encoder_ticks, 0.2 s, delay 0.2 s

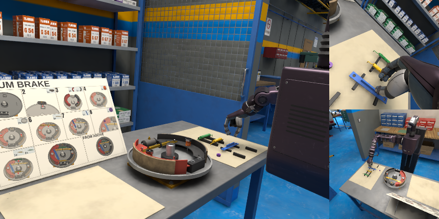R joints 101 78 -114 107 71 -42 29, 492 -336 69, 0 0 -100, 99 16 0, 18, tips 13 24 105, 20 54 105, 5 54 105, -8 34 56, -18 32 50. Torso joints 635. Base. Camera -137 550 378, 76 -61 -22, -61 -79 8
3196,2932,752,3261,2858,1565,2373,18,13,24,105,20,54,105,5,54,105,-8,34,56,-18,32,50,635,0,0,2048

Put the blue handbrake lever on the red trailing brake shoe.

3135,2914,738,3239,2803,1629,2412,8,13,30,105,20,49,105,5,50,106,-8,34,56,-18,32,50,635,0,0,2048
